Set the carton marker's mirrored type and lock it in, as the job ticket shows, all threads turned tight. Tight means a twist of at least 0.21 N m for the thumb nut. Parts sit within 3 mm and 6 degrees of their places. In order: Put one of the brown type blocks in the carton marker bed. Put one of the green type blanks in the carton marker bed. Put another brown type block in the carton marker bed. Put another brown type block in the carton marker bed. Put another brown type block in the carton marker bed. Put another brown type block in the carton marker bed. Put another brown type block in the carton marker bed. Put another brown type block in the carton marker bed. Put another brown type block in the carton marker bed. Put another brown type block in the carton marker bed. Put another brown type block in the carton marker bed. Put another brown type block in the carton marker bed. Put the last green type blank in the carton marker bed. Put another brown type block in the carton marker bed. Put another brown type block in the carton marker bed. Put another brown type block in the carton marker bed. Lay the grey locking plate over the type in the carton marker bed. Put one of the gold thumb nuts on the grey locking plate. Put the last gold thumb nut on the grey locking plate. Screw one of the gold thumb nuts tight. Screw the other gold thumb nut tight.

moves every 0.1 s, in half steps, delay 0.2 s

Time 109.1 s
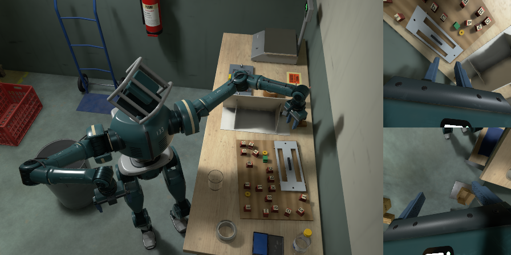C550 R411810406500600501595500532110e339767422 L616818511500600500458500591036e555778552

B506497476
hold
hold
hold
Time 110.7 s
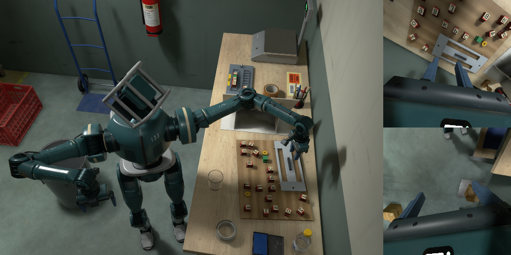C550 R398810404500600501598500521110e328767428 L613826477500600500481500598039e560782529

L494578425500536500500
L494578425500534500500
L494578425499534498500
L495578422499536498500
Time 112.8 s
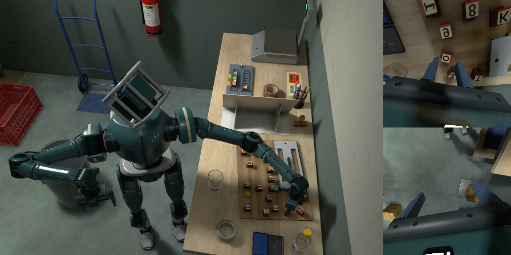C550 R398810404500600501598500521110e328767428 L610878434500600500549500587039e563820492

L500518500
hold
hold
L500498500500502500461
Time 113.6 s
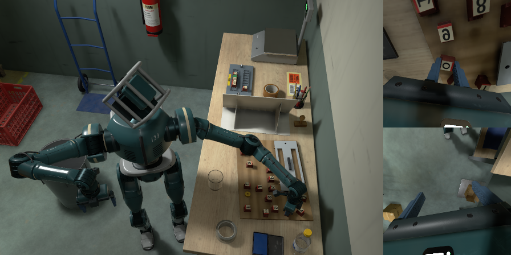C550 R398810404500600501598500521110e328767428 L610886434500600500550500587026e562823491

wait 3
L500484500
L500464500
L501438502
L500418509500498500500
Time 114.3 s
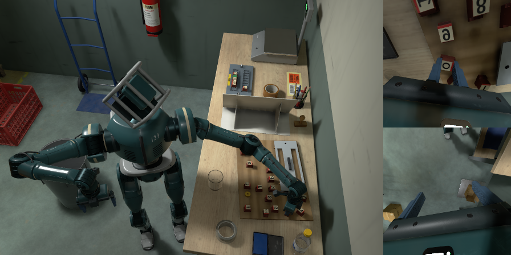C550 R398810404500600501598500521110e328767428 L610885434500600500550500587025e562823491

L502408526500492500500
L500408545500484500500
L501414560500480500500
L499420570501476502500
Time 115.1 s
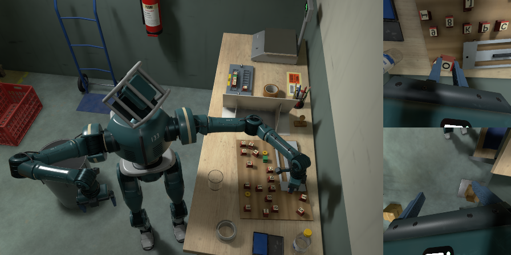C550 R398810404500600501598500521110e328767428 L610854448500600500534500594025e566805510

L501422573500474500500e480436554
L501422573501476502500
L501422573501476502500
L500422572500476500500
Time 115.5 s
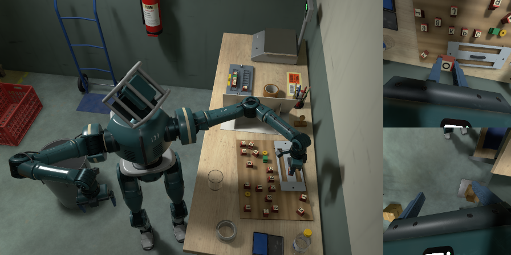C550 R398810404500600501598500521110e328767428 L610835465501600500515500599025e563788523

L500426567500476500500
L500432563500478500500
L500448549500484500500
L501466533500490500500
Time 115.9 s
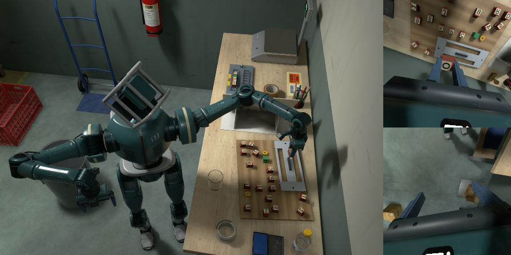C550 R398810404500600501598500521110e328767428 L609819480500600500497500600025e558779532

L501484515
hold
L500500500
hold
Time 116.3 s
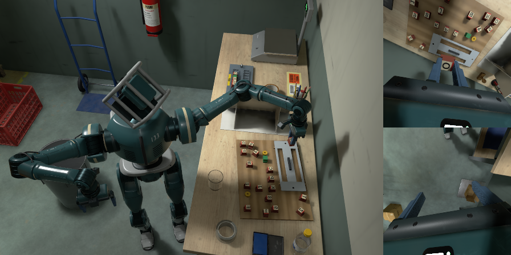C550 R398810404500600501598500521110e328767428 L609811487500600499489501599025e555775536

B499500501
B495503509
L500500500500498500500 B486507523
B475512540
B466516554
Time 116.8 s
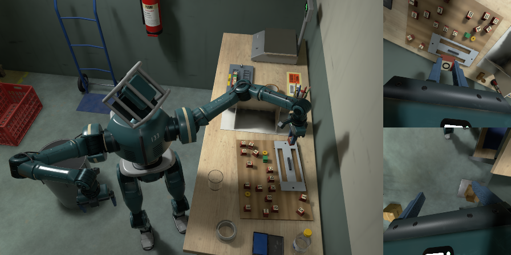C550 R398810404500600501598500522110e329767428 L610811489500600500488500599025e555775537

B460519564
B456521570
B454521572
B457520569
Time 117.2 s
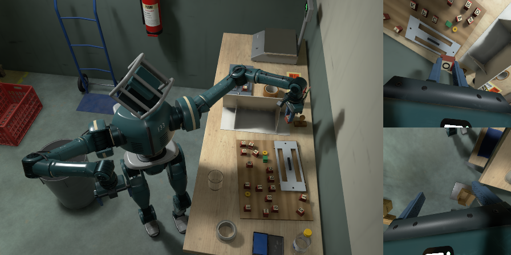C550 R416810415500600501593500536110e344767428 L613811529500600500473500596025e552775569

B461518562
B468515552
B477511537
B488506520
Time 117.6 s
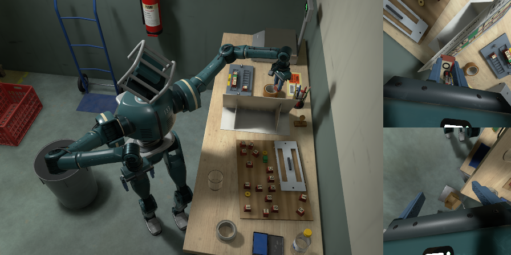C550 R438810434499600500584500554110e364767432 L608811585500600499454501589025e540775612

hold
hold
hold
hold
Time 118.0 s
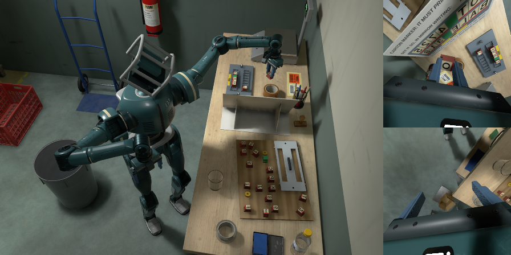C550 R444810442499600500580500560110e371767435 L603811605500600499448501585025e533775626

hold
hold
hold
L496512510500496500500
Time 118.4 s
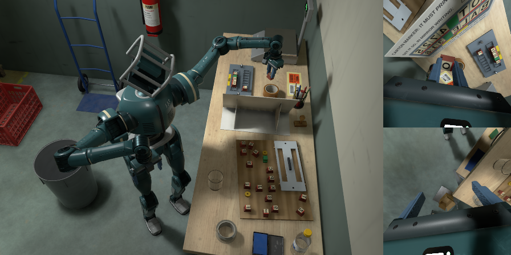C550 R444810441500600500581500559110e371767434 L603811604500600500448500586025e534775625

L491526526500490500500
L484546545500482500500
L478560559500476500500
L474572569500472500500
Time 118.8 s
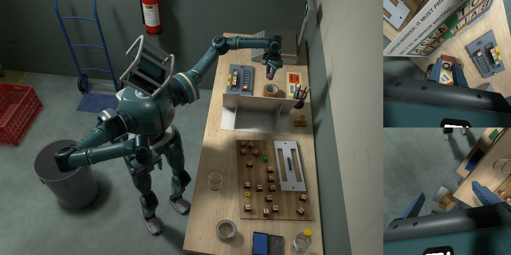C550 R444810441500600501581500559110e371767434 L602814606500600500446500584025e532775627

L473574573500470500500
L473576575500468500500
L473576573500468500500
L473578575500468500500
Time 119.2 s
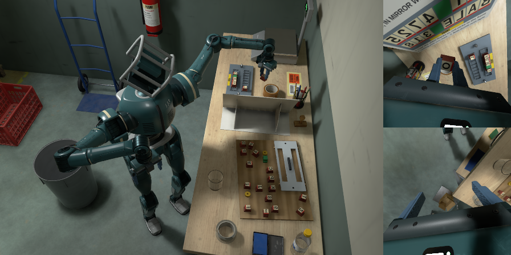C550 R444810441500600501581500559110e371767434 L597828620500600500430500572025e523777633

L473578575500470500500
L473576577500470500500
L473576575502470500500
L473576575502468500500
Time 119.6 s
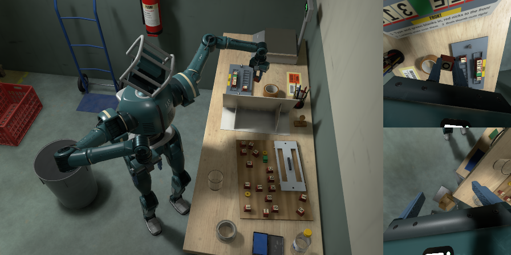C550 R444810441500600501581500559110e371767434 L591845635500600499416501554025e517779637

L473576575500468500500
L475572573500470500500
L476566567500472500500
L482550551502478500500
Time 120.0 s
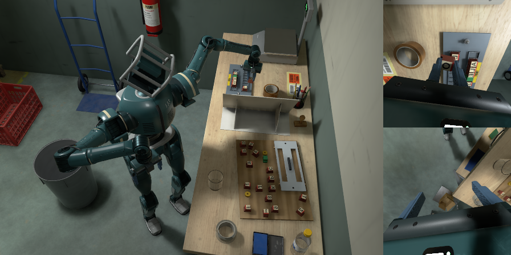C550 R444810441500600501581500559110e371767434 L585861651500600499406500534025e514784640

L487534534502486500500
L493518516
L498510506500498500500
hold
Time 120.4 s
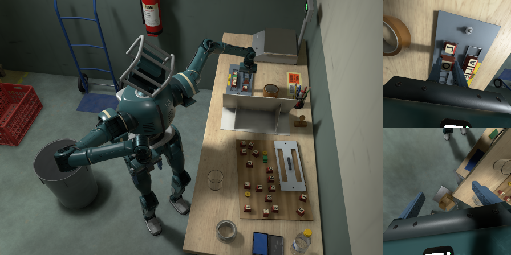C550 R444810441500600501581500559110e371767434 L581872662500600500402500518025e515790640

hold
hold
L500516498
L498532498
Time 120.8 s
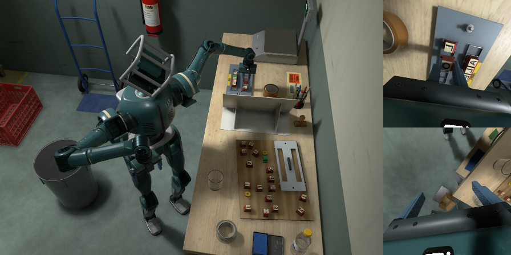C550 R444810441500600501581500559110e371767434 L581873663500600500401500517025e515790640

L500542500
L500542502
L500536500
L500524500
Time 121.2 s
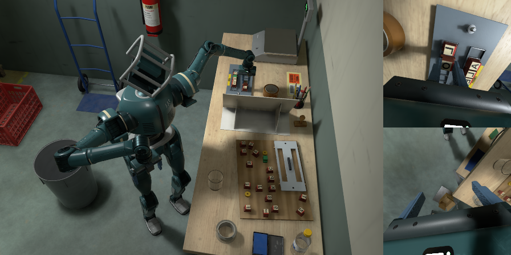C550 R444810441500600501580500559110e371767434 L581879663500600500401500517025e516793640

L500512500
hold
hold
L500500500498498500511
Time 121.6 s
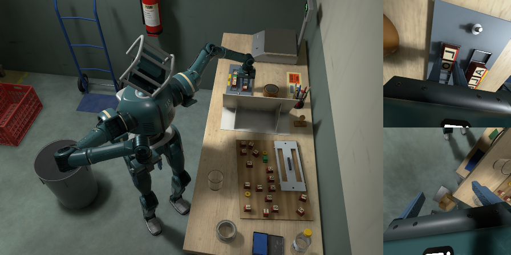C550 R444810441500600501581500559110e371767434 L581884663500600500401500517025e518796640

hold
L500500500500500500500
hold
L500496500
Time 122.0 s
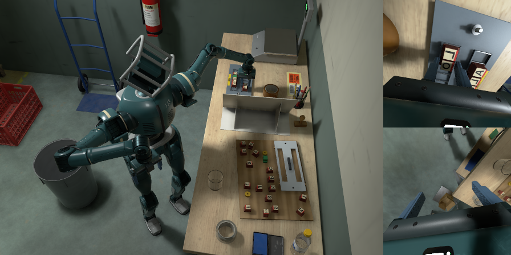C550 R444810441500600501581500559110e371767434 L581885663500600499401500516036e518796640

L500482500
L500462500
L498434492
L497412482
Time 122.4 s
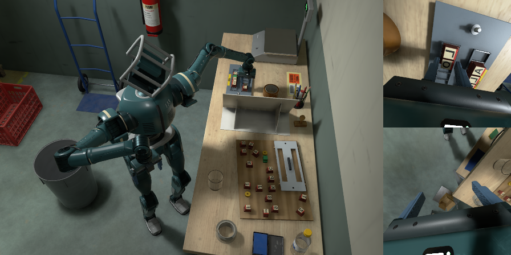C550 R444810441500600501581500559110e371767434 L581882663500600499401500517036e517795640

L497404458
L496410434
L495420418
L495422414500502500500
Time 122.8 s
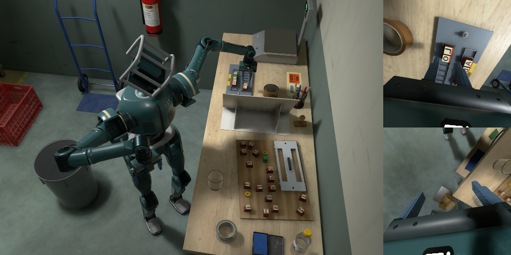C550 R444810441500600500581500559110e371767434 L580864657500600500401500517036e512786641

L495422412
L495422412
L495424412
L495424412498502502500
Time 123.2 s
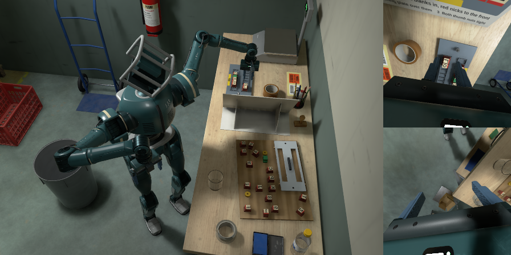C550 R444810441499600500581500559110e371767434 L579848639501600500402501518036e507775639

L495424412
L495424414
L495426416
L495432422e510488492
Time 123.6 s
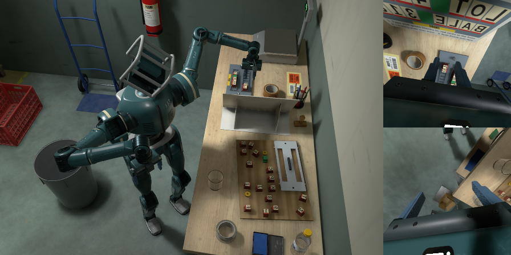C550 R444810441500600500581500559110e371767434 L579833623500600500402500518036e506767637

L496446438e512506500
L499464460e512510502
L499484480498502500500
hold
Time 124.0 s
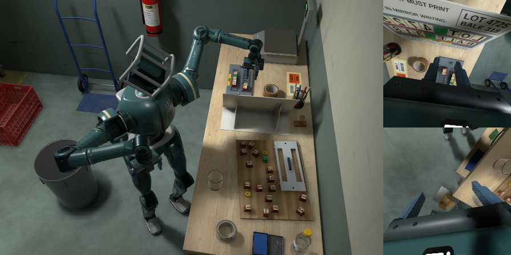C550 R444810441500600501581500559110e371767434 L578818606500600500402500518036e508764634

hold
hold
B503498496
B510491486
B520482472
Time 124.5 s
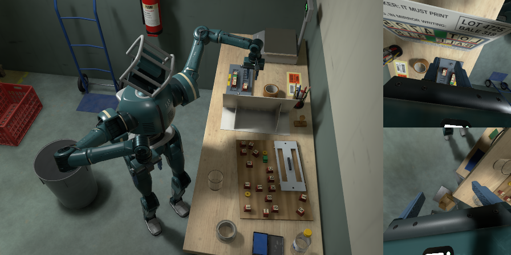C550 R444810441500600501581500559110e371767434 L578817605500600499402500519036e509765634

B529474461
B533471455
B533470454
B528475461
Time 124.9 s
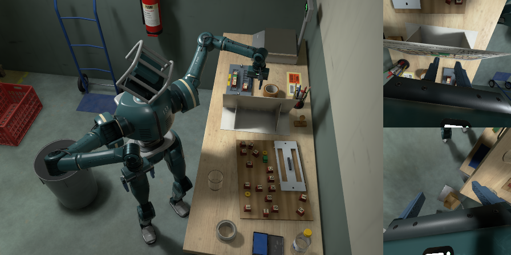C550 R434810429500600500585500552110e363767430 L581817580500600499404500528036e514765620

B520482472
B509492487
hold
hold
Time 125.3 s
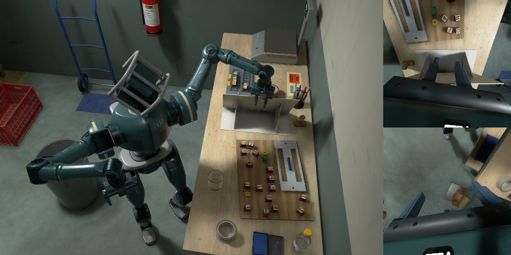C550 R421810415500600501590500544110e348767422 L582817551500600499407500537036e520765594

hold
hold
hold
hold
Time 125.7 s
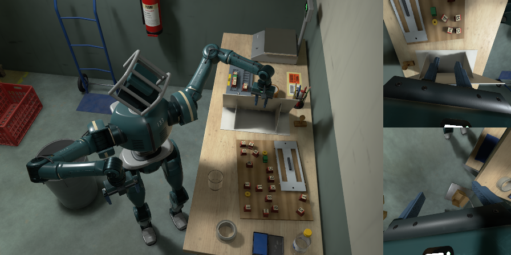C550 R421810416500600501590500543110e347767422 L582817551500600499407500537036e520765593

L500500502
hold
hold
L500508484500504500503
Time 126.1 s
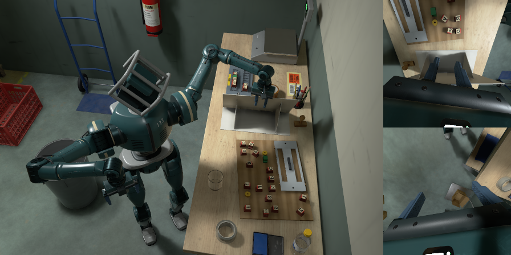C550 R421810416500600501590500543110e347767422 L582817551500600499407500537036e520765593

L500518463500510500500
L499530434500520500500
L499540414500526500500
L500546402500530500500
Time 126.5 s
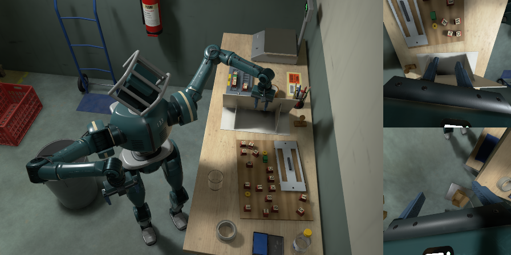C550 R421810415500600501590500543110e347767422 L582819546500600499409500542039e522765592

L499548396500532500500
L500550393500532500500
L499550396500530500500
L498550394498532498500
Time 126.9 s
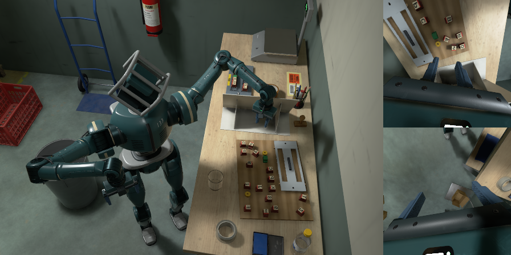C550 R421810415500600501590500543110e347767422 L582828528500600500419500559039e534769585

L500548393498532498500
L501548395500530500500
L500550393500530500500
L500550393500532498500
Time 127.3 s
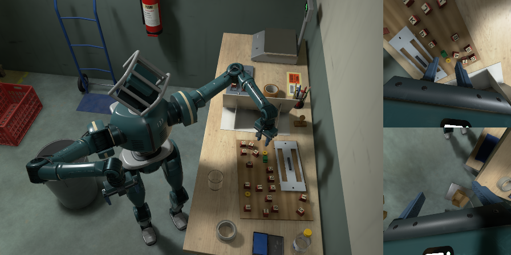C550 R421810415500600501590500543110e347767422 L582838506500600499434500575039e550780574

L501548395498532498500e532644390
L498548392498532500500e515612388
L498548392500532500500
L496548392500532498500
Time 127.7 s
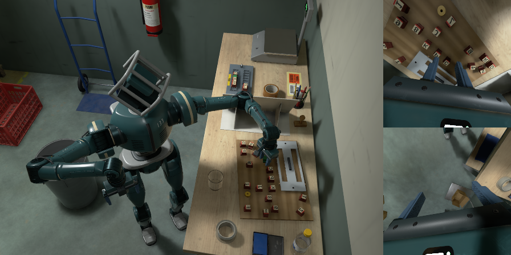C550 R421810415500600501590500543110e347767422 L583850481500600499456500590039e560810554

L498548392500532498500
L498548394500532498500
L498548392500532498500
L499546396500530498500
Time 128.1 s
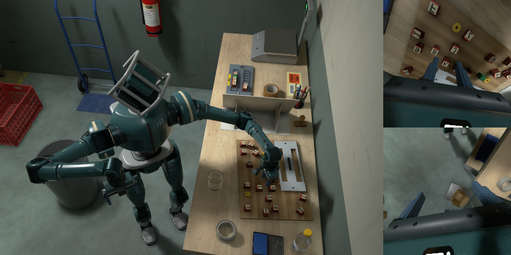C550 R421810415500600501590500543110e347767422 L582860459499600500477500597039e560824530

L501542403500530500500
L502532426498524500500
L501522449498516498500
L502516475
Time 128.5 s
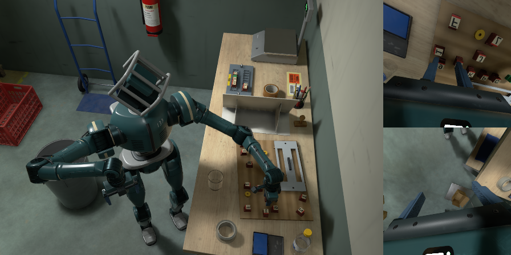C550 R421810415500600501590500543110e347767422 L582869438499600501499499600039e555826508

L502510491
hold
L500502500
hold
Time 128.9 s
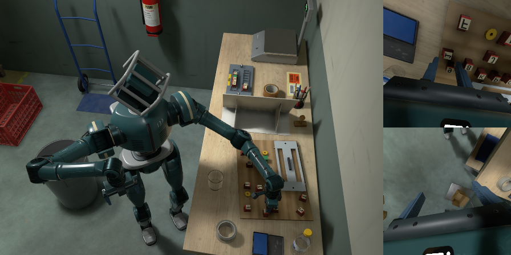C550 R421810415500600501590500543110e347767422 L582871433500600500504500600039e552826501

hold
hold
hold
L500500502
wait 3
L502520502
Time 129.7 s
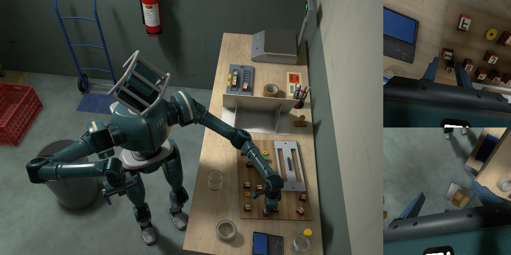C550 R421810415500600501590500543110e347767422 L582871433500600500503500600039e553826502

L502540502
L500556502
L500560500500502500500
L500550500
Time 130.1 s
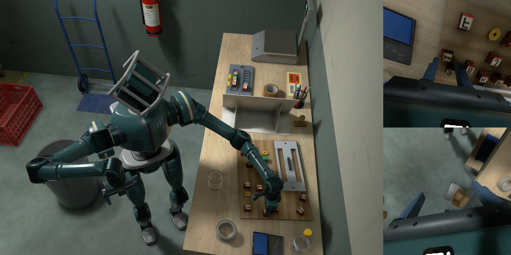C550 R421810415500600501590500543110e347767422 L582877433500600500503500600039e552827502

L500534500
L500518500
hold
hold
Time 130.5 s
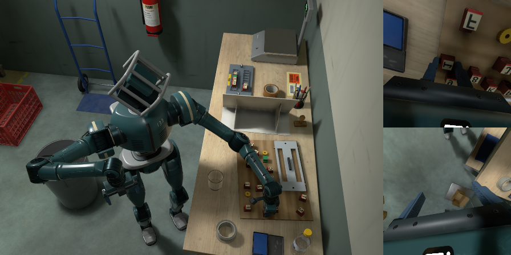C550 R421810415500600501590500543110e347767422 L582886434500600500504500600039e550831501

L500498500500500500461
hold
hold
hold
